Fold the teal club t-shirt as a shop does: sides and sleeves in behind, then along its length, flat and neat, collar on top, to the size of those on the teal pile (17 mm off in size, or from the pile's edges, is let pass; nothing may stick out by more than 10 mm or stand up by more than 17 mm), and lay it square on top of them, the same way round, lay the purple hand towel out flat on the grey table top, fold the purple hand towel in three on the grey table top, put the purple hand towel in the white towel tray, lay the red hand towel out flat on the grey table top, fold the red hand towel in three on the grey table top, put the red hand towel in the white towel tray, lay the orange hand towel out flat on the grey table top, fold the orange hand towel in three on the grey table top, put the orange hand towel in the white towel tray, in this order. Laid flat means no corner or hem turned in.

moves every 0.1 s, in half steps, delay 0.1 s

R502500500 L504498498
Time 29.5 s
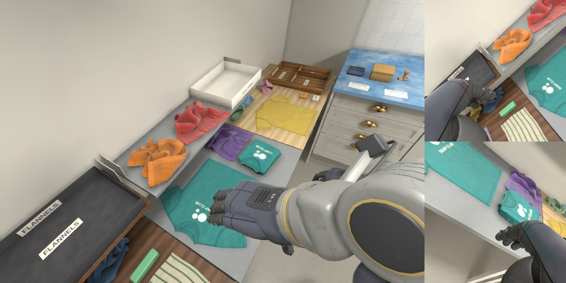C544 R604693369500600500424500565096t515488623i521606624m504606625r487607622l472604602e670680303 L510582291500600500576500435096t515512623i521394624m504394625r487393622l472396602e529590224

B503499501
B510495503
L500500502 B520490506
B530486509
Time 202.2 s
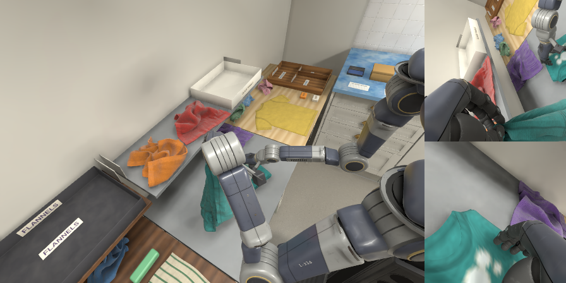C544 R528724422500600500425500566085t515496624i521597626m504597625r487597622l473597606e623659384 L490615355455587521457500410000t515456622i521443625m504446624r487449622l473447609e517634287

R502510498
R502508500
R502506500
hold
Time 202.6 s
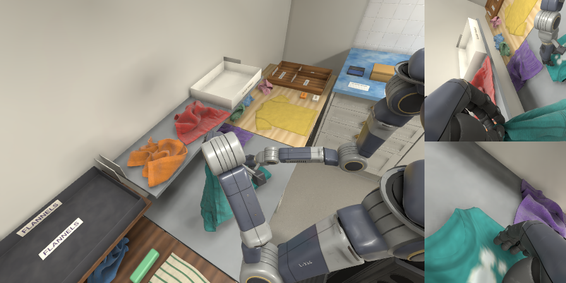C544 R528727422500600500425500566085t515496624i521597626m504597625r487597622l473597606e622659384 L490615355455587521457500410000t515456622i521443625m504446624r487449622l473447609e517634287

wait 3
R502500500
hold
R502500502
hold
hold
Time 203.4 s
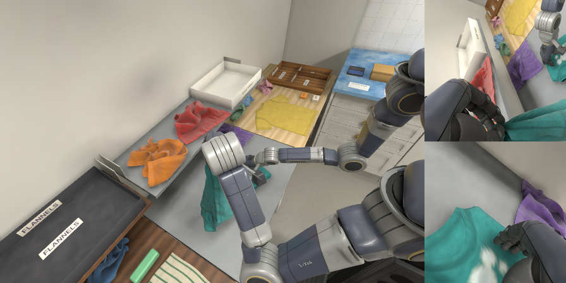C544 R528727422500600500425500566085t515496624i521597626m504597625r487597622l473597606e622659384 L490615355455587521457500410000t515456622i521443625m504446624r487449622l473447609e517634287

hold
R502502500
R502504498
hold
R504502500
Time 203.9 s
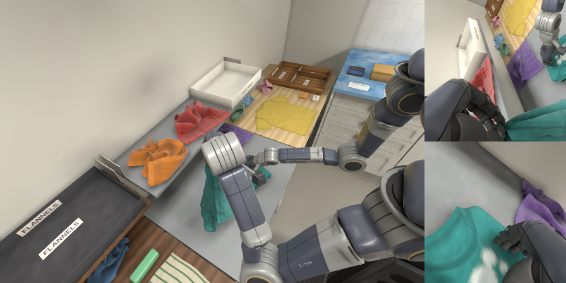C544 R528728422500600500425500566086t515496624i521597626m504597625r487598622l473597606e622659384 L490615355455587521457500410000t515456622i521443625m504446624r487449622l473447609e517634287

Rt500501500
R502500500i500499499
hold
R502502500
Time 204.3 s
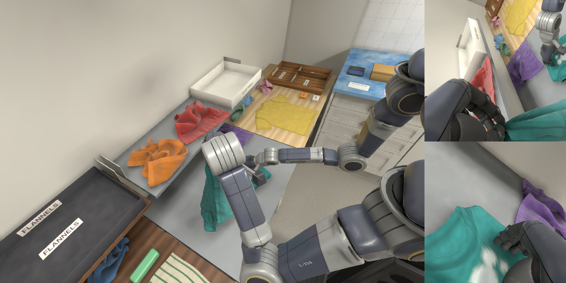C544 R528728422500600500425500566084t515497624i521596625m504597625r487598622l473597606e622659384 L490615355455587521457500410000t515456622i521443625m504446624r487449622l473447609e517634287

R502504500
R502504500
Ri500500501
hold
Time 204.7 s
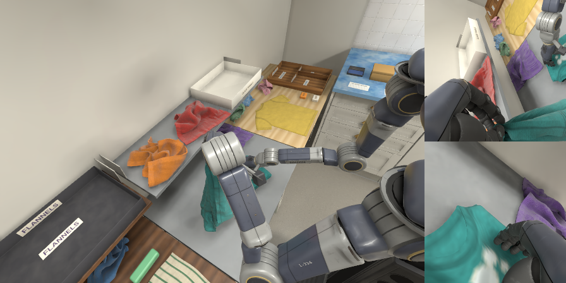C544 R528729422500600500425500566085t515497624i521597625m504597625r487598622l473597606e622659384 L490615355455587521457500410000t515456622i521443625m504446624r487449622l473447609e517634287

Rt499500500
hold
R502502500
R502504500
R502504500
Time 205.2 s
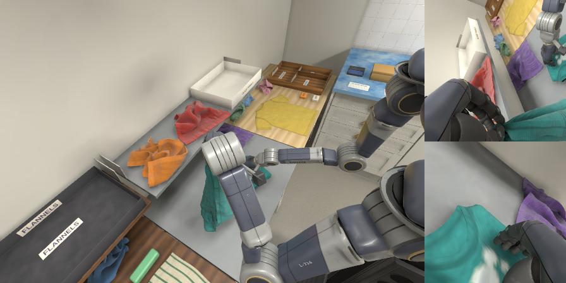C544 R528729422500600500425500566085t514497624i521597626m504597625r487598622l473597606e622659384 L490615355455587521457500410000t515456622i521443625m504446624r487449622l473447609e517634287

hold
hold
R504504500m500501500
R504506500t501500500
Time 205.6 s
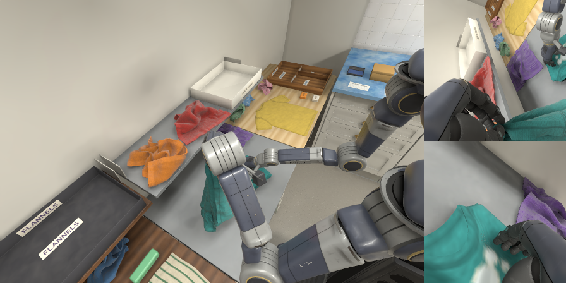C544 R528730422500600500425500566085t514497624i521597626m504597625r487598622l473597606e622659384 L490615355455587521457500410000t515456622i521443625m504446624r487449622l473447609e517634287

Ri499499500
R502502500
Rm501500500
Rr501500500
hold
R508502504500498500500i501500499
R512502510
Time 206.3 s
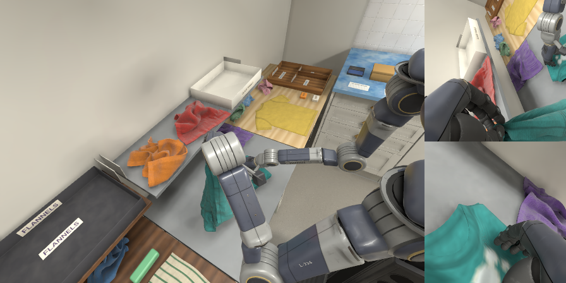C544 R528730422500600500425500566085t515497624i520596626m505597625r488598622l473597606e622659384 L490615355455587521457500410000t515456622i521443625m504446624r487449622l473447609e517634287

R514500512500498500500i501500500m499501500
R512500514500498500500r499500500
R512502514500498500500t499501500
R514502514500496500500
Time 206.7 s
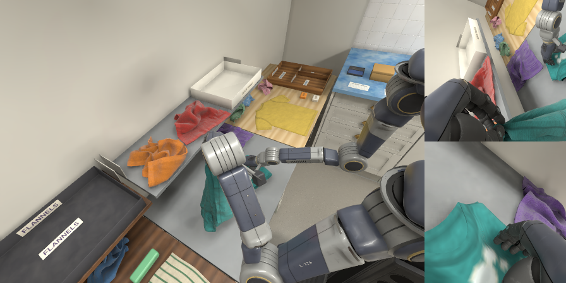C544 R530730425500600500423500564085t516497624i522597625m504597625r487598622l473597606e623659384 L490615355455587521457500410000t515456622i521443625m504446624r487449622l473447609e517634287

R514500514t498501500
R514502514500498500500t498500500i499499500
R514502512500498500500
R514500514500498500500
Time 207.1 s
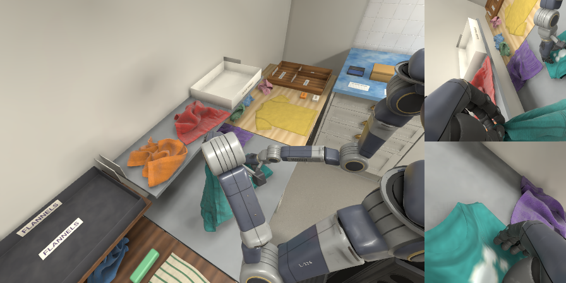C544 R532730427500600500422499563085t515497624i521597625m504597625r487598622l473597606e624659384 L490615355455587521457500410000t515456622i521443625m504446624r487449622l473447609e517634287

R514500514500496500500t498500500
R514502514
R514502514500498500500m500500501
R514500514500498500500
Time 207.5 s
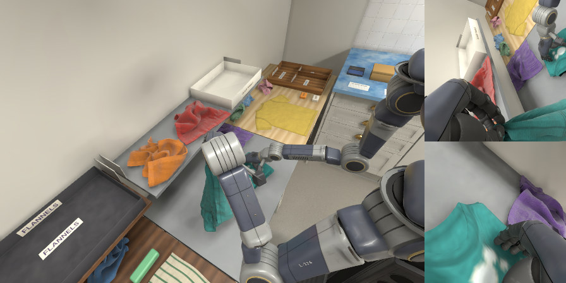C544 R534730430499600500421499561085t515497624i521597625m504597625r487598622l473597606e625659383 L490615355455587521457500410000t515456622i521443625m504446624r487449622l473447609e517634287

R514500514500498500500i500500501
R514502514500498498500
Rm500500499
Ri500499500
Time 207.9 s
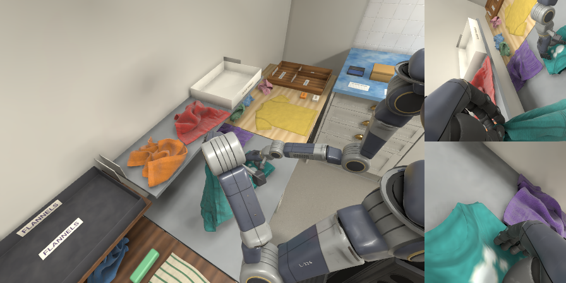C544 R536730432500600500420500560085t515497624i521597626m504597626r487598622l473597606e626659383 L490615355455587521457500410000t515456622i521443625m504446624r487449622l473447609e517634287

Rm499500499
Ri500499500
R504500502
R510500508500498500500t500501500
R514502514500496500500m500501501
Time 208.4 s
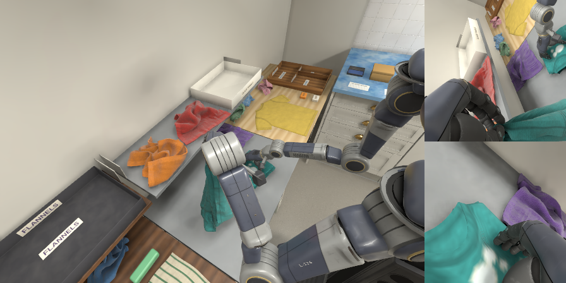C544 R537730433500600501419500559085t515497624i521597626m504596625r487598622l473597606e626659383 L490615355455587521457500410000t515456622i521443625m504446624r487449622l473447609e517634287

R516502518
R518500518500496500500
R518500518t499500500
R516502518500496500500i500499500
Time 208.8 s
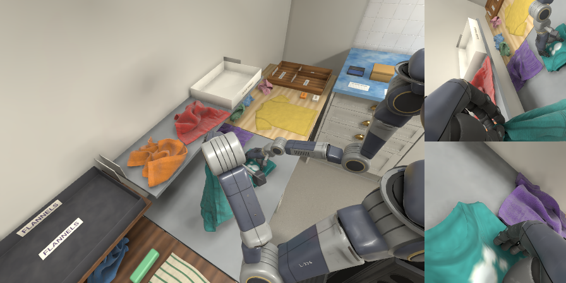C544 R540730437500600501418500557084t515497624i521597626m504597626r487598622l473597606e627659383 L490615355455587521457500410000t515456622i521443625m504446624r487449622l473447609e517634287

R516502518t499499500i500499499
R516500518500498500500
R516500516500496500500
R516500518m500500499
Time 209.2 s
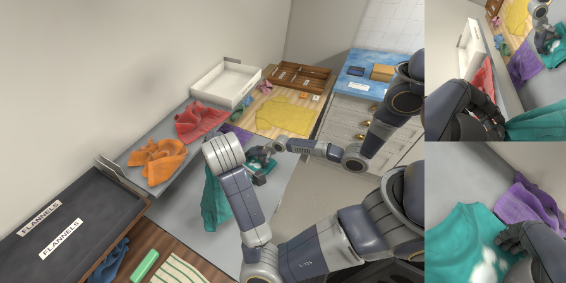C544 R543730440500600501416499554085t515497624i521596625m504597626r487598622l473597606e627659383 L490615355455587521457500410000t515456622i521443625m504446624r487449622l473447609e517634287

R516502518500498500500i499500500
R516502518500496500500
R516500516i499500501m500501500
R516500516500496500500i500500501
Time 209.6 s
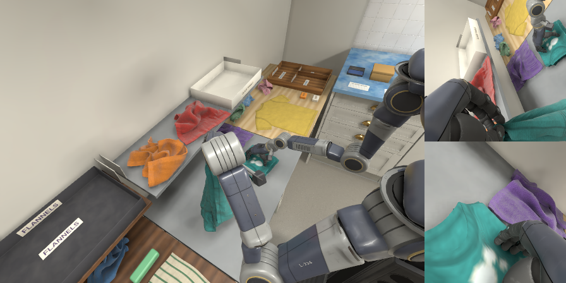C544 R546730444500600501415499553085t515496624i520597625m504597625r487598622l473597606e627659384 L490615355455587521457500410000t515456622i521443625m504446624r487449622l473447609e517634287

R516500516
R516500518500498500500
R516502518500496500500
R516502518i500499500
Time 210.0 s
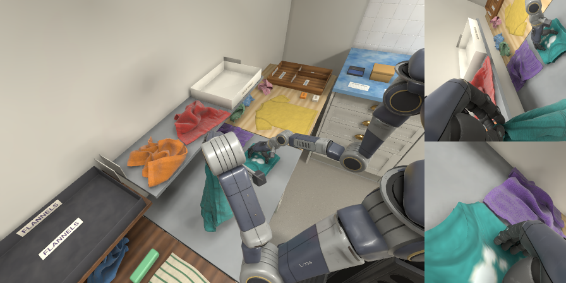C544 R548730448500600501413499550086t515497624i521597625m504597625r487598622l473597606e627659385 L490615355455587521457500410000t515456622i521443625m504446624r487449622l473447609e517634287

R516500518500498500500
R516500516500496500500m500500501
R516500516500496500500
R514500518500496500500t499501500
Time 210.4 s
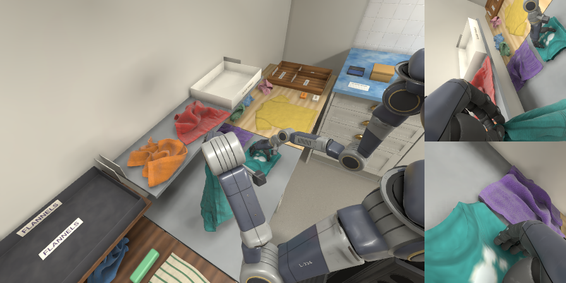C544 R552730452500600500412499548085t515497624i521597625m504597626r487598622l473597606e626659386 L490615355455587521457500410000t515456622i521443625m504446624r487449622l473447609e517634287

R514500518
R514500516500498500500
Ri500499500
R506500504
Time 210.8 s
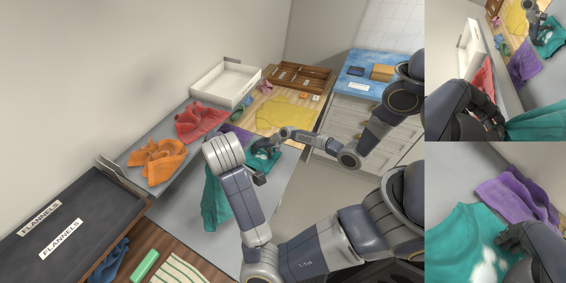C544 R554730455499600500411499546084t515497624i521597625m504597626r487598622l473597606e626659387 L490615355455587521457500410000t515456622i521443625m504446624r487449622l473447609e517634287

hold
R502500500t499499500
Rm500501499
hold
R502492500
R502482500
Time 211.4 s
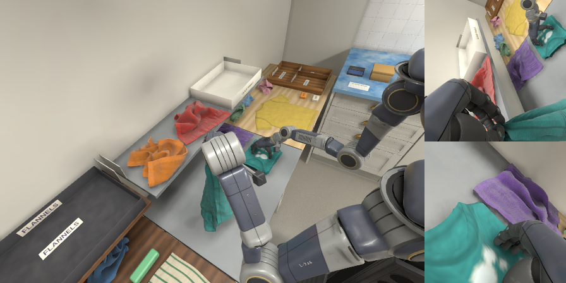C544 R554730455500600500411499546085t515497625i521597625m504597625r487598622l473597606e626659387 L490615355455587521457500410000t515456622i521443625m504446624r487449622l473447609e517634287

R502476498
R502472498t501500500m500499500
R502470498t501500500i500501500
R502468500t501504500i500497500m500496501r500496500l500499500
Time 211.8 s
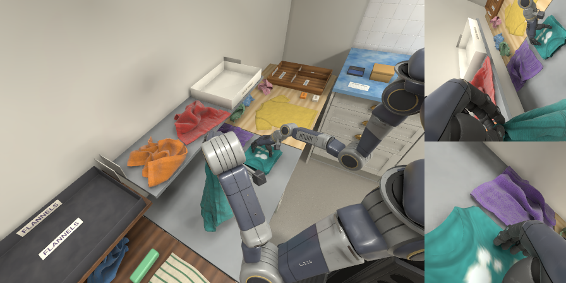C544 R554724455500600500411499546085t515497624i521596625m504597625r487598622l473597606e627659385 L490615355455587521457500410000t515456622i521443625m504446624r487449622l473447609e517634287

R504464500500498500500t500505501m500498501l500498501
R508462500t500503500i500496500m500496500l500501500
R516460502500496500500t500499500i500499500m499500500r500496500l500496502
R524458502t500504500i500498500m500499500r500495500l500494502
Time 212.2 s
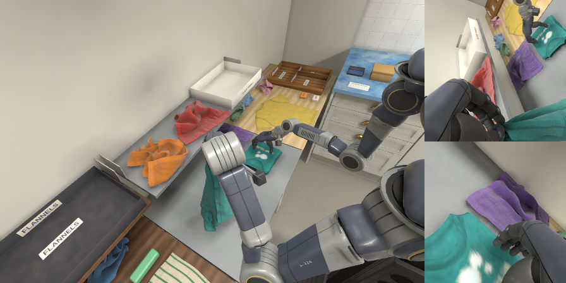C544 R555717455500600501411499545077t515501625i521593625m504593625r487594622l472597606e628659384 L490615355455587521457500410000t515456622i521443625m504446624r487449622l473447609e517634287

R532454502t500502500i500496500m500496500r500497500l500498501
R536452502498498500500t500508500i500495500m500494500r500495500l500496501
R542450504498496500500t500503500i500495500r500495500l500494501
R548448504t500506499i500495500m500495500r500495500l500492501
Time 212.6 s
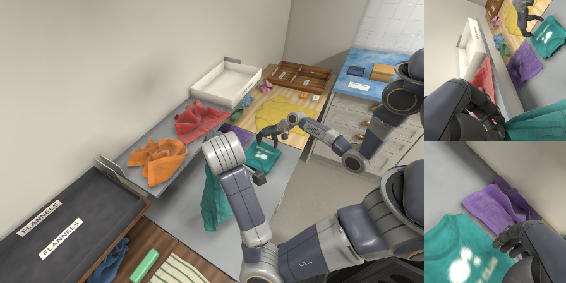C544 R562706456499600500410499543068t515505625i521588625m504589625r487588622l472591608e629660382 L490615355455587521457500410000t515456622i521443625m504446624r487449622l473447609e517634287

R552444504500498500500t500502500i500495500m500495500r500495500l500494500
R558440506500496500500t500506500i500495500m500495500r500495500l500495500
R562438506i500495500m500495500r500495500l500496500
R566436508500498498500t500508500i500495500m500495500r500495500l500494500
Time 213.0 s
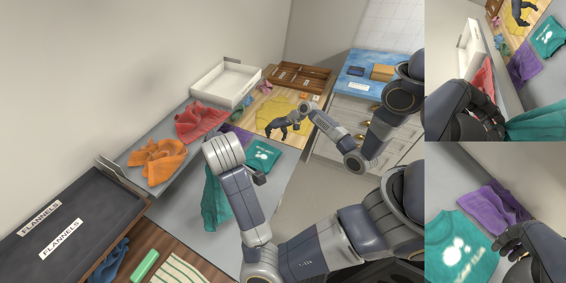C544 R574694457499600500409499541057t515510625i521582625m504583625r487582622l473582609e630660381 L490615355455587521457500410000t515456622i521443625m504446624r487449622l473447609e517634287

R570434508500498498500t500503500i500495500m500495500r500495500
R566438506500498500500t500504500i500495500m500495500r500496500
R538464504t500504500i500496500m500495500r500497500
R512488502t500501500i500499500m500499500
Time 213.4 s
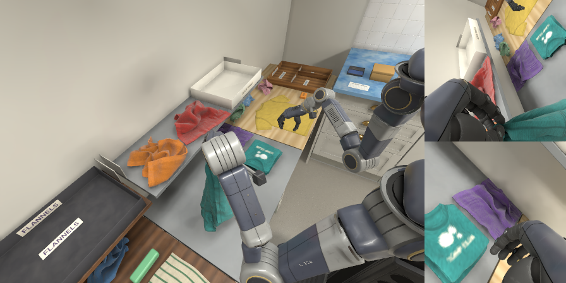C544 R588680459499600501408499540044t515517625i521575625m504576625r487576622l472577609e629660383 L490615355455587521457500410000t515456622i521443625m504446624r487449622l473447609e517634287

Rt500506499i500497500m500498500
Rt500501500i500499500m500499500
Rt500507499i500497500m500497500
R502500498t500499500i500501500m500499500
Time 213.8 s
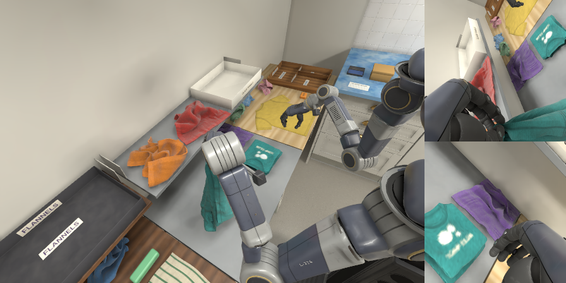C544 R588680459500600501408500540039t515520624i521573625m504575625r487575622l472577609e629659383 L490615356455587521457500410000t515456622i521443625m504446624r487449622l473447609e517634287

hold
Rm500501500 L510498510
L520498526502502500500
L524496534e494494514
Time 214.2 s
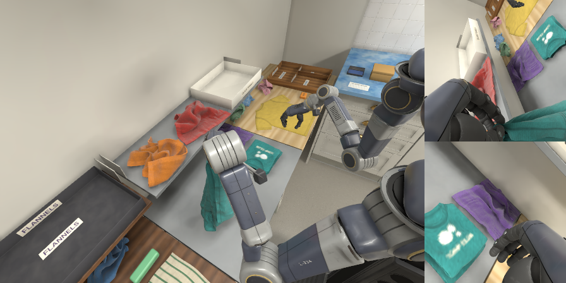C544 R588680459500600501408500540040t515519624i521574625m504574625r487575622l472577609e629660383 L492615358455587522457500410000t515456622i521443625m504446624r487449622l473447609e517634289

L524496536500502500500
L524496536
L526496536500502500500
L526496534
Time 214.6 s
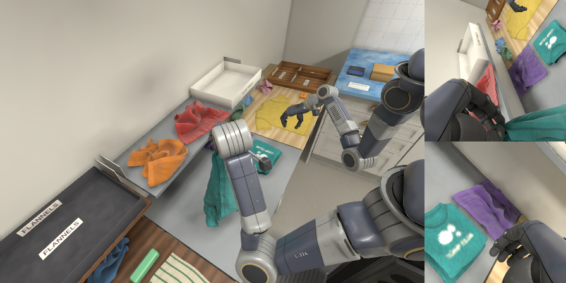C544 R588680459500600501408500540040t515519624i521574625m504574625r487575622l472577609e629660383 L497615367455587522456500410000t515456622i521443625m504446624r487449622l473447609e515632293

L524498534
L524498534500502500500
L524496534
L524496536502502502500
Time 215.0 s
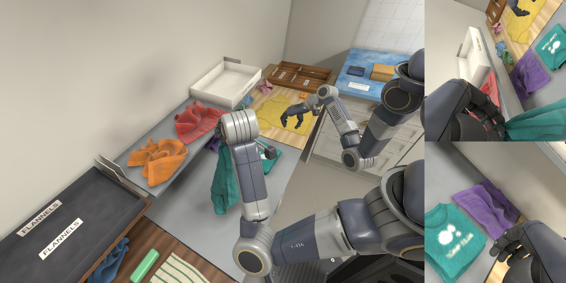C544 R588680459500600501408500540040t515519624i521574625m504574625r487575622l472577609e629660383 L502614375456587522455500411000t515456622i521443625m504446624r487449622l473447609e514630298

L526496536
L526496534500502500500
L524496534
L524496534502502500500
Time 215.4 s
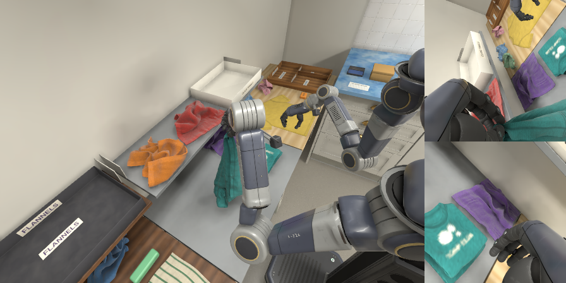C544 R588680459500600501408500540040t515519624i521574625m504574625r487575622l472577609e629660383 L507614383456587523454500411000t515456622i521443625m504446624r487449622l473447609e514629304

L524498534
L524498534500502500500
L524496534
L524496534
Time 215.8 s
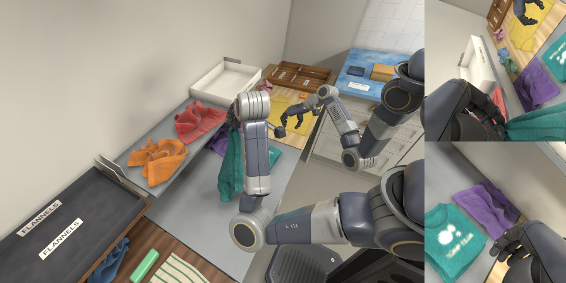C544 R588680459500600501408500540040t515519624i521574625m504574625r487575622l472577609e629660383 L512613392456587524453500412000t515456622i521443625m504446624r487449622l473447609e514627310

L524496534500502500500
L524498534
L524496534502502502500
L524496534
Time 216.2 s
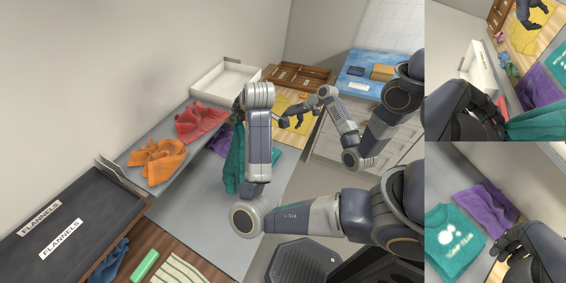C544 R588680459500600501408500540040t515519624i521574625m504574625r487575622l472577609e629660383 L517613400456586524452500413000t515456622i521443625m504446624r487449622l473447609e515624316

L524496532500502500500
L518498522
hold
L502498498
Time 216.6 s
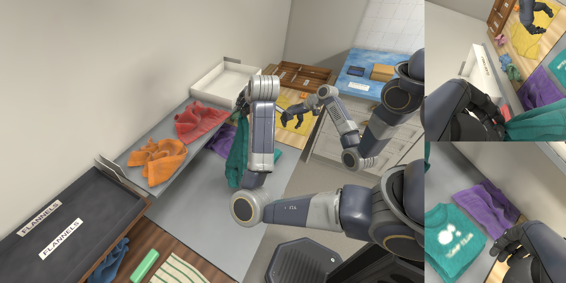C544 R588680459500600500408500540040t515519624i521574625m504574625r487575622l472577609e629660383 L520613405456587524451500413000t515456622i521443625m504446624r487449622l473447609e516622320

hold
hold
hold
hold
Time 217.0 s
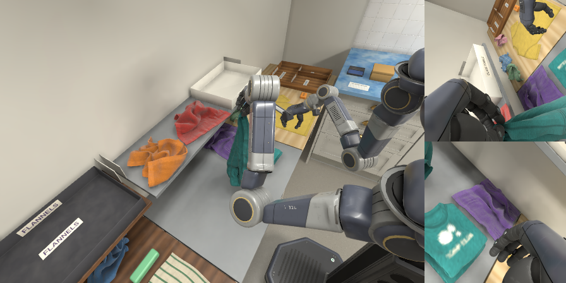C544 R588680459500600501408500540040t515519624i521574625m504574625r487575622l472577609e629660383 L520613405456587524451500413000t515456622i521443625m504446624r487449622l473447609e516622320

L500500494
hold
L500498496
hold
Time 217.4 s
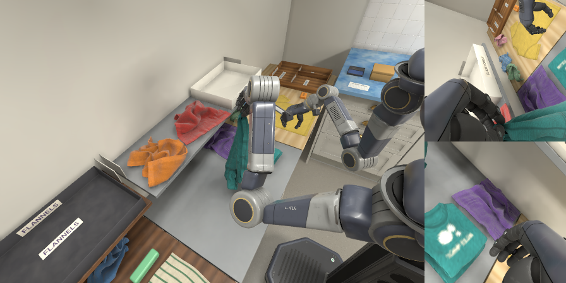C544 R588680459500600500408500540040t515519624i521574625m504574625r487575622l472577609e629660383 L520613405456587524451500413000t515456622i521443625m504446624r487449622l473447609e516623320

hold
hold
hold
hold
